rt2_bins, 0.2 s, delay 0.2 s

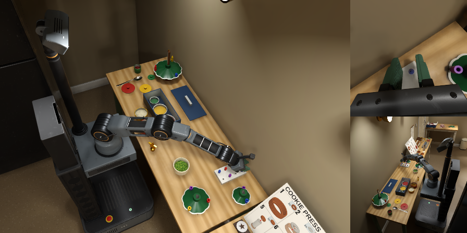R 676 -428 80, 68 -31 -66, -42 -91 0, 28. Base. Camera -36 -858 1397, 31 53 -79, 90 -44 6

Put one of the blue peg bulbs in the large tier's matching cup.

0 128 128 122 128 128 128 178 128 128 128
